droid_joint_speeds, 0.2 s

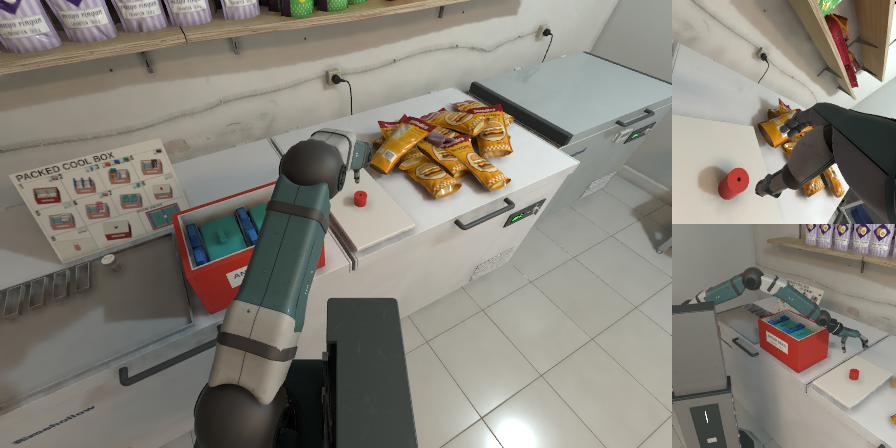R joints 106 56 70 1 0, -142 -748 205, -8 -26 -96, -27 -92 27, 80, tips 15 -2 124, 24 92 126, 6 95 126. Torso joints 755. Base. Head -90 48. Camera -60 94 865, 0 -67 -74, -100 0 0

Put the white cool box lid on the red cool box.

[0.01, 0.51, -0.36, -0.15, -0.01, 0.19, 0.001, -0.001, 0.001, 0.000, -0.004, 0.000, 0.000, -0.010, 0.000, 0.000, 0.000, 0.000, 0.00, 0.00, 0.00]
